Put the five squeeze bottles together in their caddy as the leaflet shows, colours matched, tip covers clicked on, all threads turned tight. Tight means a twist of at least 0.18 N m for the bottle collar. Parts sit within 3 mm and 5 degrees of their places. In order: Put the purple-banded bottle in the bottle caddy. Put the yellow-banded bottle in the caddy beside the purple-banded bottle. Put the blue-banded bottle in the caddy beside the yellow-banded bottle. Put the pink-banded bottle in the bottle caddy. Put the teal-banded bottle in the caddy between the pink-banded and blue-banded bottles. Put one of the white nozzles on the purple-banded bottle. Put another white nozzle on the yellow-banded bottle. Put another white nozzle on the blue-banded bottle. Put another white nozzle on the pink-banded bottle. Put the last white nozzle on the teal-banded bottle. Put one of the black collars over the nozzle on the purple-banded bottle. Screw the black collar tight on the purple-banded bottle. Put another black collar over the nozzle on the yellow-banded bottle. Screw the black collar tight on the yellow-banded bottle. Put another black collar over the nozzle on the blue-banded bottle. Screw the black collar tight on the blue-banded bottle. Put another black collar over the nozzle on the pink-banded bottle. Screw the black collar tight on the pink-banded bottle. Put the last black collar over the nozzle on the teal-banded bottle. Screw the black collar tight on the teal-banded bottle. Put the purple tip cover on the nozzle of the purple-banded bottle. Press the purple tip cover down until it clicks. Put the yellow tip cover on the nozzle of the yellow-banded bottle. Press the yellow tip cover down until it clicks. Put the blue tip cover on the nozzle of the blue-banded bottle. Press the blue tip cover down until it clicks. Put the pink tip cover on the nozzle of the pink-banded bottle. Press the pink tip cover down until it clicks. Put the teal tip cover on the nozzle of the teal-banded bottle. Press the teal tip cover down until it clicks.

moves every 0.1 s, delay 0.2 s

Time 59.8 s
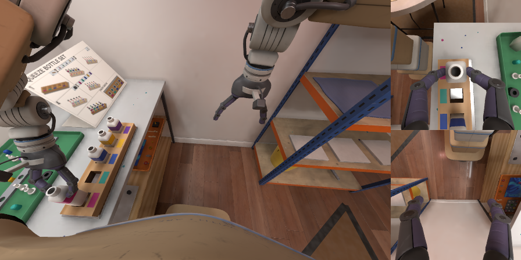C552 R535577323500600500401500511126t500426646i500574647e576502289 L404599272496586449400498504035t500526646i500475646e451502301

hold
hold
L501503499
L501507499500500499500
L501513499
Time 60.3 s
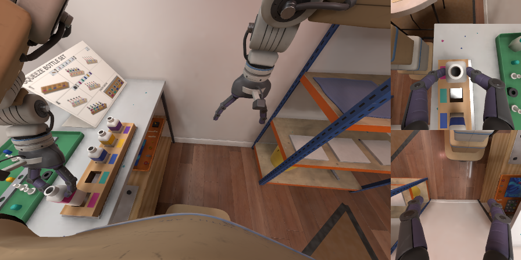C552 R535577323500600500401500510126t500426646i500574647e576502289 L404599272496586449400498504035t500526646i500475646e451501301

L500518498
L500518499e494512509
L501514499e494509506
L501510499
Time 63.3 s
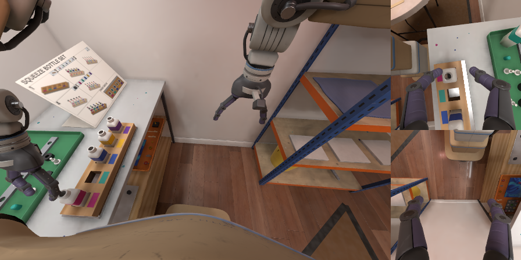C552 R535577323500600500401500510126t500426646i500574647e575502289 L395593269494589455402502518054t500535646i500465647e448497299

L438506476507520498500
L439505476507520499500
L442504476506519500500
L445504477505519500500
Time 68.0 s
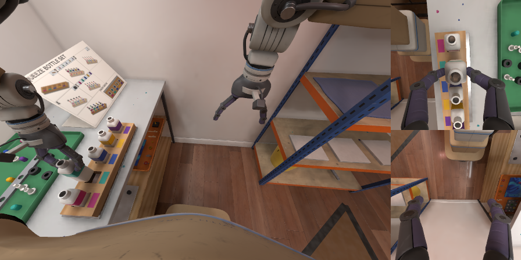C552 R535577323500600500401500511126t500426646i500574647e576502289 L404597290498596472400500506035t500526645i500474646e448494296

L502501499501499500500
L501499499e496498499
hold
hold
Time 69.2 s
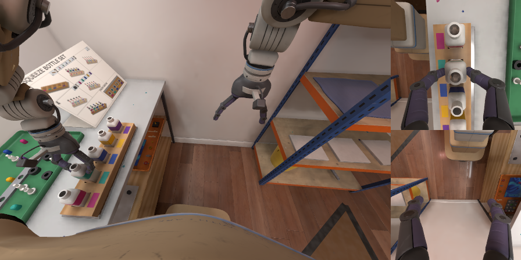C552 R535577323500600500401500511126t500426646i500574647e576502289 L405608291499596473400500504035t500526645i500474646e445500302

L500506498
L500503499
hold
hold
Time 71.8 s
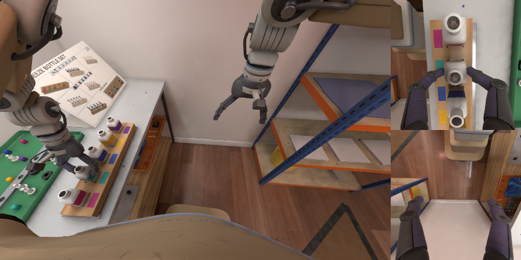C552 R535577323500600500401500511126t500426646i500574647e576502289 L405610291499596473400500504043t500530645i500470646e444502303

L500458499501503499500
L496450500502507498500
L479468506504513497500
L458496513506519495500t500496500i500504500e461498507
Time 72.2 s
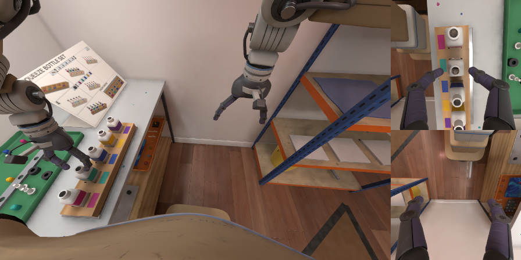C552 R535577323500600500401500511126t500426646i500574647e576502289 L404597291499597474400501508050t500534645i500467646e447495298

L447516517507521495500t500489500i500512500e446511517
L446525517507520496500e445519518
L446528516508520498500t500499500i500502500e445525515
L449528515508520499500t500494499i500509498
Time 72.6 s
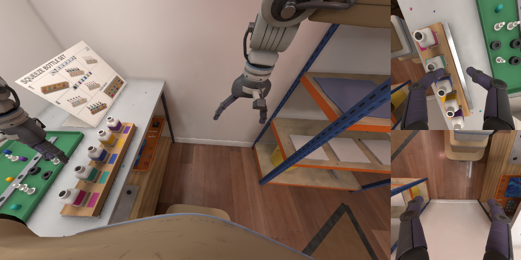C552 R535577323500600500401500511126t500426646i500574647e576502289 L387597297500599483406506534037t500527645i500473646e434492297

L452526515508519499500t500499500i500502499
L455525514507518500500t500492498i500512497
L462521512507515500500t500499501i500500501
L470516510506512500500t500497499i500505499
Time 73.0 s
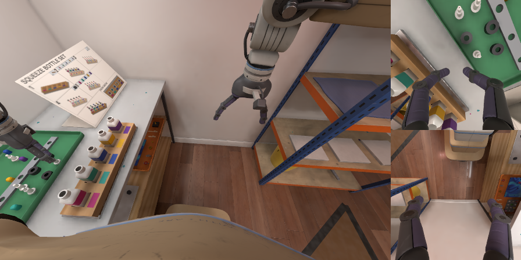C552 R535577323500600500401500511126t500426646i500574647e577502289 L363610305501600494422504562024t500522645i500481645e407506302

L481509506504508501500t500501502i500496502
L489505503503505501500t500501501
L496502501
L498500500
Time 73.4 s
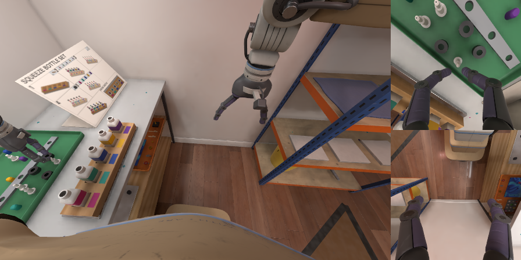C552 R536577323500600500401500510126t500426646i500574647e577502289 L354616309501600499430501572021t500520645i500483646e399512301

L500499499
hold
hold
hold
hold
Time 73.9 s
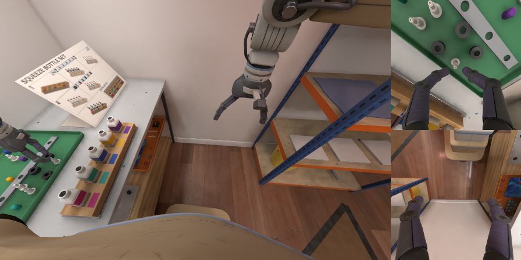C552 R535577323500600500401500511126t500426646i500574647e577502289 L353617309500600500431500573024t500521646i500480646e397513300

L501505498500500501500
L501513498
L501516498
L501517499t500495500i500505500
L501513499
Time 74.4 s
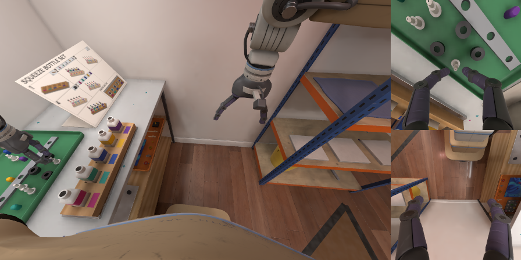C552 R535577323500600500401500510126t500426646i500574647e577502289 L352621309500600500431500573024t500521646i500480646e396517301

L501508499t500495500i500505500
L501503499t500495500i500505500
Lt500495500i500505500
Lt500495500i500505500
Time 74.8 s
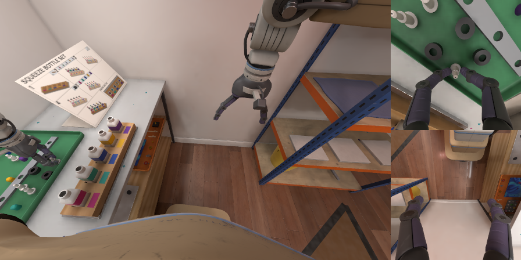C552 R535577323500600500401500511126t500426646i500574647e577502289 L352626309500600500431500573014t500516646i500485647e396520302

Lt500498499i500505498
L501496499t500494497i500511495
L502486499t500490495i500516492
L506474501t500489495
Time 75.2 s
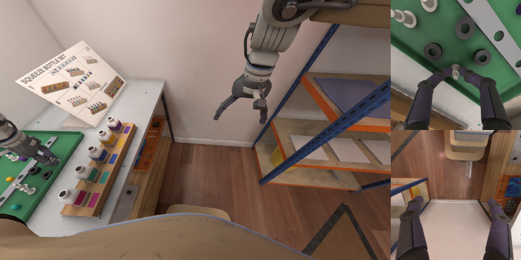C552 R535577323500600500401500511126t500426646i500574647e577502289 L352626309500600500431500573010t500514647i500487647e396520302

L519469510t500488495i500516493
L533469520500501500500
L542472527e536476505
L546476529
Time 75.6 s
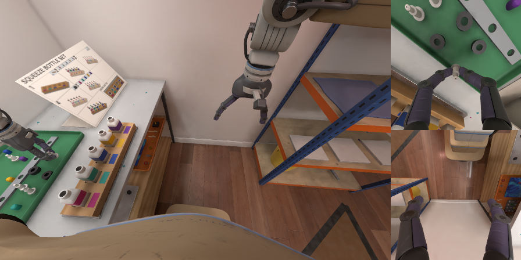C552 R536577323500600500401500510126t500426646i500574647e577502289 L360615314499600501432499573008t500513646i500488646e405510303

L548477530
L547477530
L547477530500501499500
L548476530
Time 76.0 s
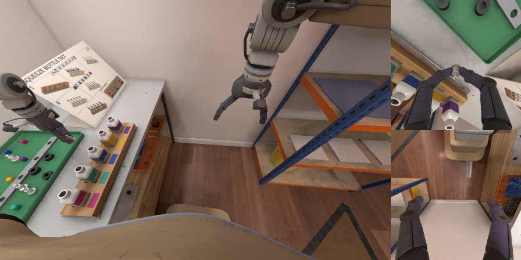C552 R535577323500600500401500511126t500426646i500574647e576502289 L377606325499600500432499573008t500513646i500488646e417504304

L546477529e528495498
L542479527500501500500e526501500
L535485521e519505502
L527489517e513506502
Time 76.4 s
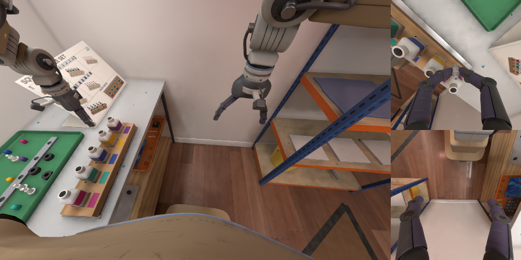C552 R535577323500600500401500511126t500426646i500574647e576502289 L396597339499600500432499574008t500513646i500488646e431499302

L518493511501500499500e507506503
L511496505e503505503
L506498502
L503498500
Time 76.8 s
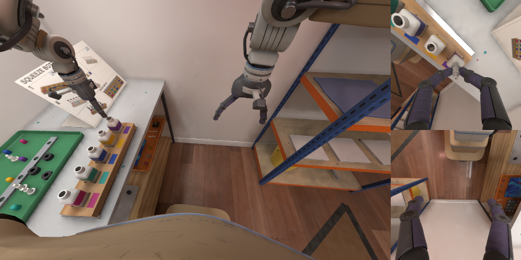C552 R535577323500600500401500511126t500426646i500574647e576502289 L407593346499600500433499574008t500513646i500488646e439501303

hold
hold
hold
L501504499
L500508499
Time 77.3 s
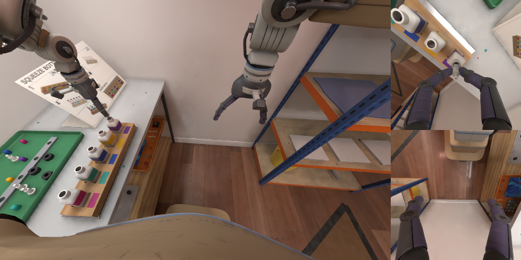C552 R535577323500600500401500511126t500426646i500574647e576502289 L407593346500600501433499574008t500513646i500488646e439501303

L500510499
L501509498501500499500
L501507498
L501504498
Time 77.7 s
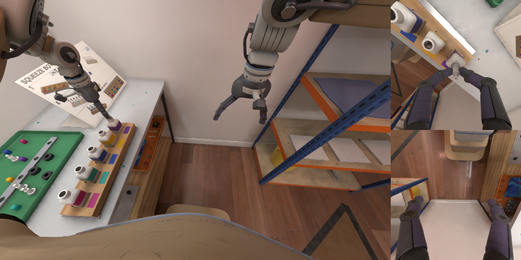C552 R535577323500600500401500511126t500426646i500574647e576502289 L407598346500600501433500574008t500513646i500488646e439503304

L501502499
hold
hold
hold
L501499499
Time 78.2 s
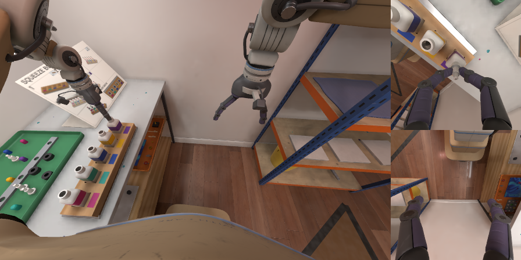C552 R535577323500600500401500511126t500426646i500574647e576502289 L407599347501600501433499574008t500513646i500488646e438504305

hold
hold
L500499498
L501498499
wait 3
L500499498t500492497i500511496
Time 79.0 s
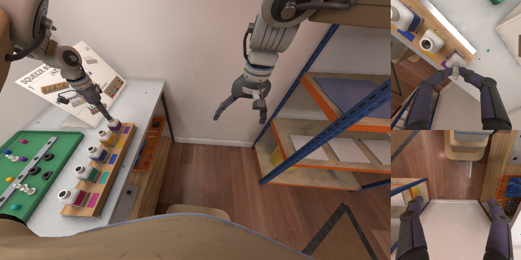C552 R535577323500600500401500510126t500426646i500574647e576502289 L407599347501600501433500574008t500513646i500488646e438504305

Lt500498499i500503499
Lt500501500i500499500
Lt500503500i500497500
Lt500504500i500496500
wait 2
Lt500501500i500498500
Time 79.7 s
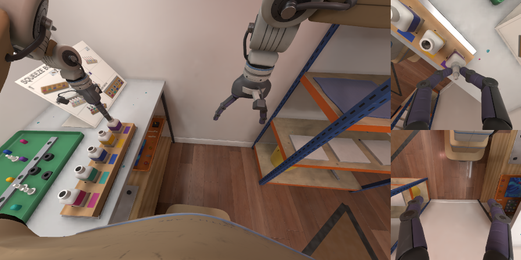C552 R535577323500600500401500511126t500426646i500574647e576502289 L407599346501600501433499574016t500517646i500484646e438504305

L501495498t500504500i500495500
L501485498t500504500
L498476495500501500500
L488477484500502500500
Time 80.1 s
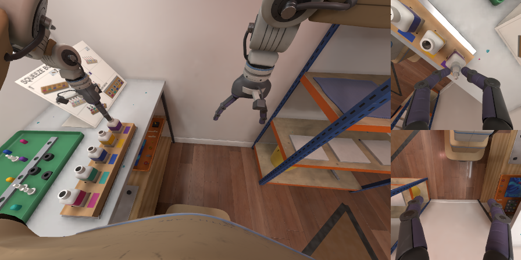C552 R535577323500600500401500511126t500426646i500574647e576502289 L407597346501600501433499574024t500521646i500480646e439503304

L477486472500504500500
L469501463500504500500
L464512458499504500500t500499500i500501500
L462517456499504500500t500495499i500506499
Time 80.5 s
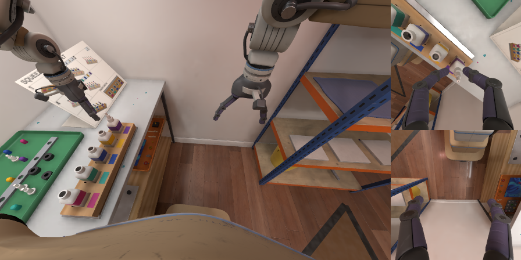C552 R535577323500600500401500510126t500426646i500574647e576502289 L400591339501600502436499577027t500522646i500479646e438499302

L463518457499504501500t500499500i500501500
L463518457500504501500
L464517457500504501500e469511504
L462517456499505501500e464512502
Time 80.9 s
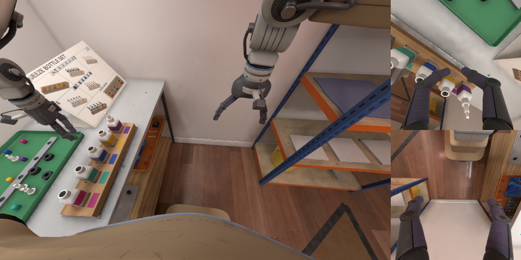C552 R535577323500600500401500510126t500426646i500574647e576502289 L384599320501600501440500580021t500519646i500481646e431502304

L462517456499505501500
L462517456499504501500
L464516458500504501500
L466516460500504501500
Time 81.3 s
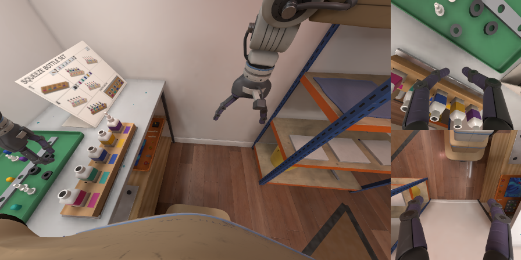C552 R535577323500600500401500510126t500426646i500574647e576502289 L367607302501600501446500584024t500521646i500480646e415507305

L468514462500503501500
L474511469500503501500
L481508477
L489504485500501501500
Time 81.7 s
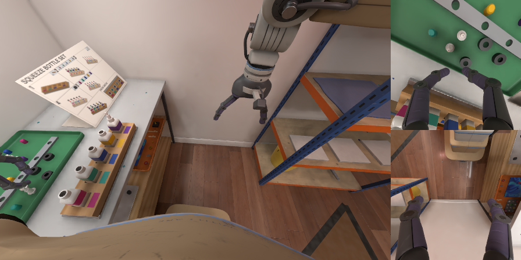C552 R535577323500600500401500510126t500426646i500574647e577502289 L352615284500600500451500587024t500521646i500480646e395515300

L494502490
L498500495500501500500
L499499498
hold
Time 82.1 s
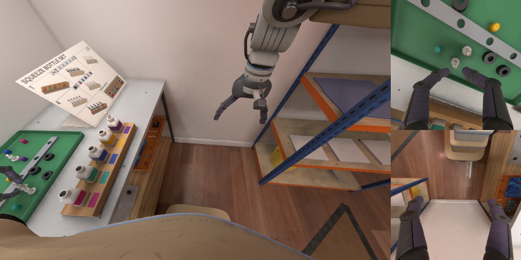C552 R536577323500600500401500510126t500426646i500574647e577502289 L348617280500600500452500588024t500521646i500480646e391517298

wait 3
L502499499
L502505498
L502512498499499501500
L502516498
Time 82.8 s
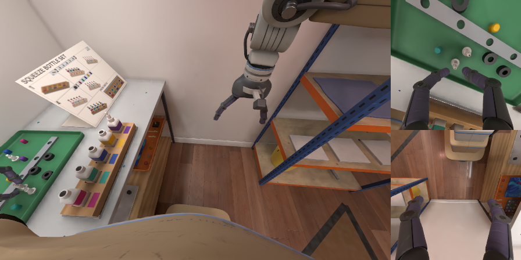C552 R535577323500600500401500511126t500426646i500574647e577502289 L348617280500600500453500588024t500521646i500480646e390518297

L502516499500500500500t500495500i500504500
L501513499
L500509499t500495500i500504500
Lt500495500i500504500
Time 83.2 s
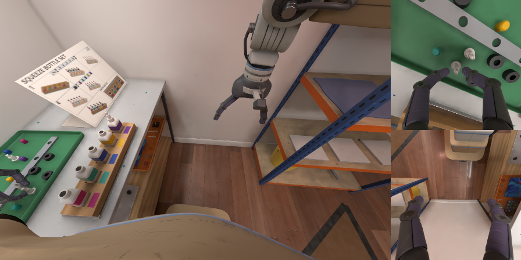C552 R535577323500600500401500511126t500426646i500574647e577502289 L348624280500600499452501588020t500518646i500481646e388523298

Lt500495500i500504500
Lt500495500i500504500
Lt500498499i500503499
L501497499t500495497i500509496
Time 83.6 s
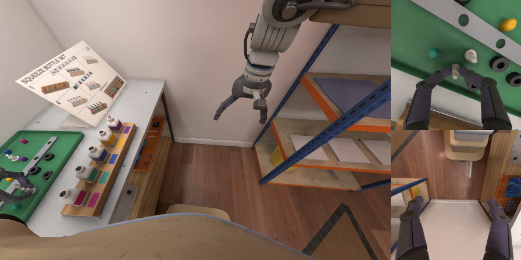C552 R535577323500600500401500510126t500426646i500574647e577502289 L348626280500600499452501588012t500513646i500485647e388524298

L503488500t500491495i500515493
L508477504t500490495i500515493
L520473514t500490496i500515494
L532474524
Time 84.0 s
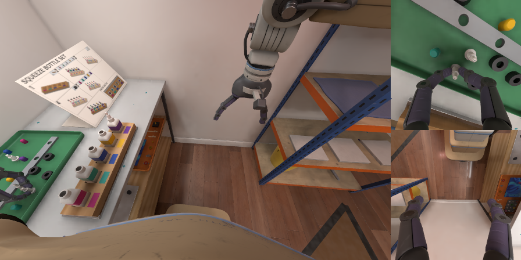C552 R535577323500600500401500511126t500426646i500574647e577502289 L349623280500600500452500588009t500512645i500486646e391521299

L538476529e542478514
L541478532500501499500
L541479533
L541479532
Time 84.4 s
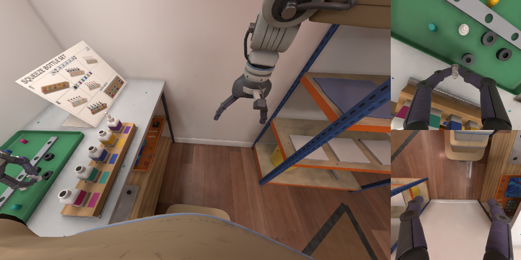C552 R535577323500600500401500511126t500426646i500574647e577502289 L362613291499600500452500588009t500512645i500486646e408511305

L541479532
L542479532499501499500
L542479532
L541479532
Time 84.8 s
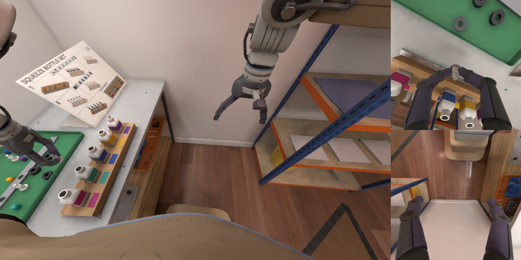C552 R535577323500600500401500511126t500426646i500574647e576502289 L380604306500600499453500588009t500512645i500486646e429505306

L540480531
L537482528
L531486523e517492492
L524491518500501499500
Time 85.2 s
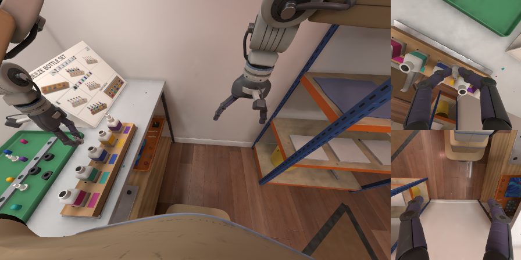C552 R535577323500600500401500511126t500426646i500574647e576502289 L396596320500600498454501589009t500512645i500487646e443501302

L516494512
L510497507
L505498502
L502498500
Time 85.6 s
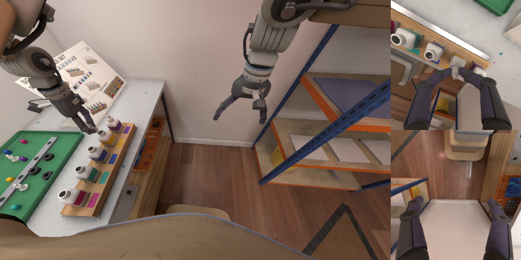C552 R535577323500600500401500511126t500426646i500574647e576502289 L405593327500600498454502589009t500512645i500487646e447499301

L501498499
L501498499501500500500
hold
hold
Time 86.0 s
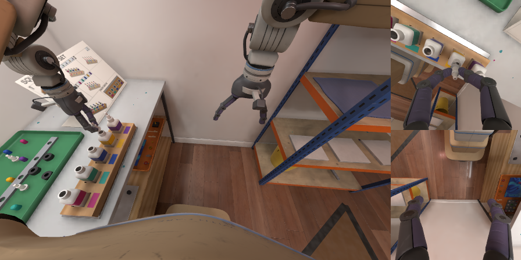C552 R535577323500600500401500511126t500426646i500574647e576502289 L406593328501600498454502589009t500512645i500487646e447499300

L500504499500500499500
L500508499499500499500
L500510499499500499500
L500509499
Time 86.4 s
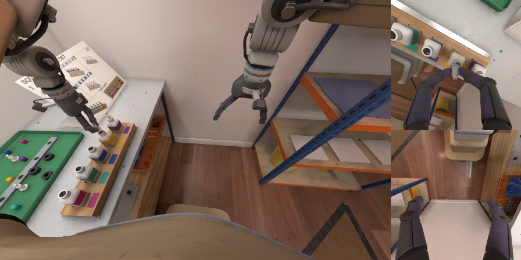C552 R535577323500600500401500511126t500426646i500574647e576502289 L406595328502600499454502589009t500512645i500487646e447499301

L501507499
L501505498
L501502498
hold
